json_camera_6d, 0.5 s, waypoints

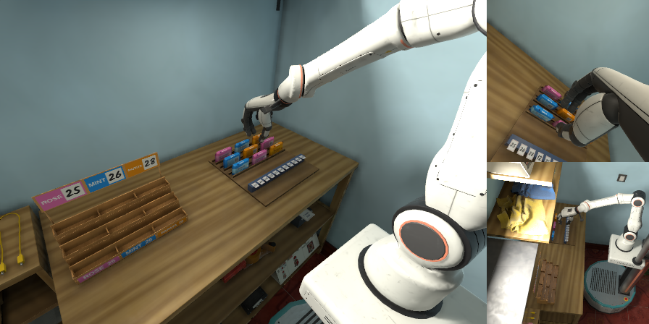R 50 -105 864, -4 71 71, -64 -56 53, 35, tips 21 39 176, 33 95 178, 9 94 178, -14 57 94, -30 55 84. Base. Camera 1493, 4 -81 -59
{"arm": {"position": [0.050, -0.105, 0.864], "rotation": [-0.764, 0.435, -0.476, -0.644, -0.556, 0.525], "gripper": 0.035, "thumb": [0.021, 0.039, 0.176], "index": [0.033, 0.095, 0.178], "middle": [0.009, 0.094, 0.178], "ring": [-0.014, 0.057, 0.094], "little": [-0.030, 0.055, 0.084]}, "base": [0.000, 0.000, 0.000]}

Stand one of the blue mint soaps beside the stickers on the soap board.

{"arm": {"position": [-0.003, -0.031, 1.006], "rotation": [-0.749, 0.417, -0.515, -0.620, -0.715, 0.323], "gripper": 0.035, "thumb": [0.021, 0.038, 0.176], "index": [0.034, 0.095, 0.178], "middle": [0.009, 0.095, 0.178], "ring": [-0.014, 0.057, 0.094], "little": [-0.030, 0.055, 0.084]}, "base": [0.000, 0.000, 0.000]}
